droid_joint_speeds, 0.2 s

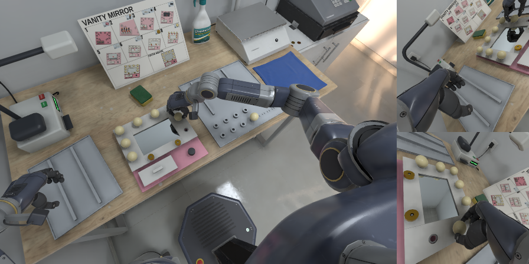R joints 31 61 -85 83 59 -53 2, 540 -27 937, 1 1 -100, 68 74 1, 18, tips 15 23 124, 15 66 125, 7 45 63, -10 43 56, -22 42 51. L joints 91 53 -61 100 71 -87 -26, 415 421 1042, 0 -1 -100, -94 34 0, 52, tips 15 -14 124, 20 -79 125, 4 -81 126, -13 -81 122, -28 -82 109. Torso joints 657. Base. Camera 153 118 1611, 37 -24 -90, -49 -87 3

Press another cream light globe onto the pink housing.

[0.02, 0.11, -0.03, 0.09, 0.06, -0.04, 0.09, 0.97, 0.000, 0.000, 0.000, 0.000, 0.000, 0.000, 0.000, 0.000, 0.000, 0.000, 0.000, 0.000, 0.000, 0.000, 0.000, 0.02, 0.00, 0.01, 0.02, 0.01, -0.01, 0.00, 0.47, 0.000, 0.000, 0.000, 0.000, 0.000, 0.000, 0.000, 0.000, 0.000, 0.000, 0.000, 0.000, 0.000, 0.000, 0.000, -0.001, 0.000, 0.000, 0.00]
